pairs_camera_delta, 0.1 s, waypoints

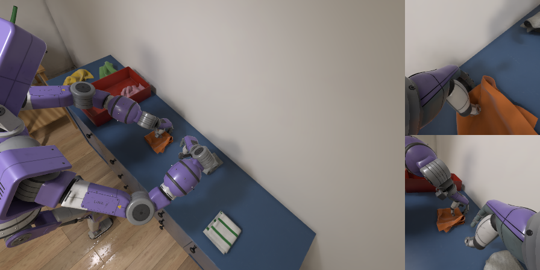R -103 70 970, -49 40 78, 0 -89 46, 16, tips 15 25 124, 15 69 125, 6 44 74, -10 40 66. L -215 -5 1142, -19 55 82, -70 51 -50, 40, tips 15 -19 124, 24 -74 125, 6 -74 125, -10 -40 66. Base. Camera 1000, 16 -53 -83

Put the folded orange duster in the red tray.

R: position x=+0 y=+0 z=+0 rotation rx=+0.3 ry=+0.7 rz=+0.2 grip=+1 thumb thumb_x=+0 thumb_y=+0 thumb_z=+0 index index_x=+0 index_y=+1 index_z=+0 middle middle_x=+0 middle_y=+0 middle_z=+0 ring ring_x=+0 ring_y=+0 ring_z=+0 | L: position x=+0 y=+1 z=+1 rotation rx=+0.0 ry=-0.1 rz=+0.1 grip=-10 thumb thumb_x=+0 thumb_y=-5 thumb_z=+0 index index_x=+0 index_y=+5 index_z=+0 middle middle_x=+0 middle_y=+5 middle_z=+0 ring ring_x=+0 ring_y=+0 ring_z=+0 | base forward=+0 left=+0 turn_left=+0.0
